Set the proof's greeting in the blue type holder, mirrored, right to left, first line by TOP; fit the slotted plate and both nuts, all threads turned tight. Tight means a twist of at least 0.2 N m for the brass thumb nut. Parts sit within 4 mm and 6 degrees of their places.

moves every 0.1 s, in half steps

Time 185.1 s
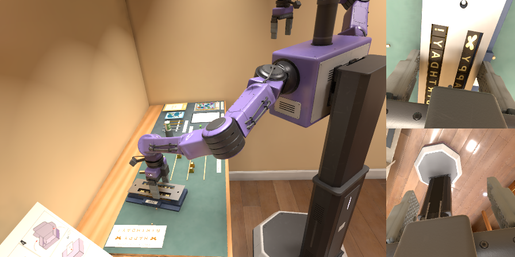C530 R602559555500600500584500555094e683526548 L446669421500600497468497405079e508582374

L502510499
L500512500
L500510500
L500506500
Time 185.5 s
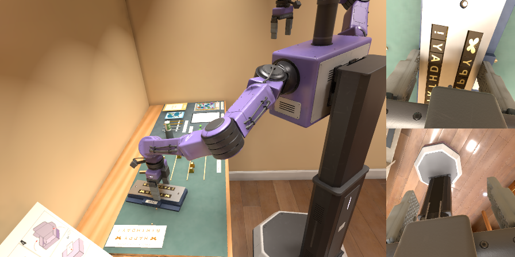C530 R602559555500600500584500555094e683526548 L446671421500600497468498405079e507582374

hold
hold
L500504500
L500508500
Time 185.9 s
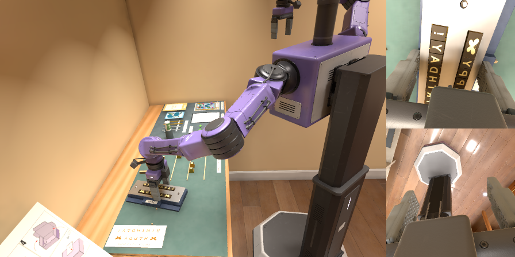C530 R602559555500600500584500555094e683526548 L446671421500600497468498405079e507582374

L500510500
L501508502
hold
hold
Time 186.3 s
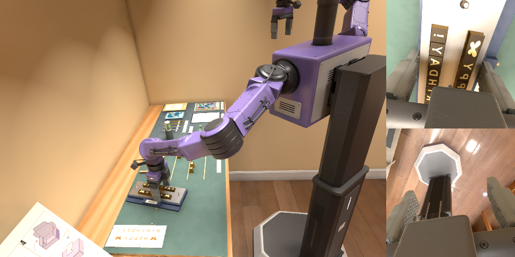C530 R602559555500600500584500555094e683526548 L446673421500600498468498405079e507583375

L500500500
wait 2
L500502500500500500510
L500502500500500500509
hold
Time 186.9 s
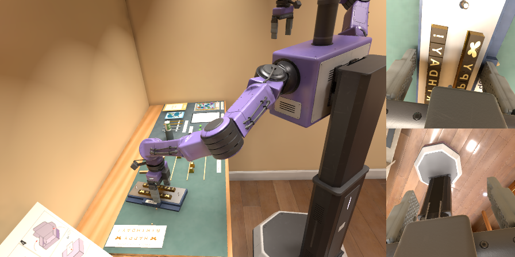C530 R602559555500600500584500555094e683526548 L446673421500600498468498405089e507583375

hold
L500486500
L500462500
L500452504500494500500
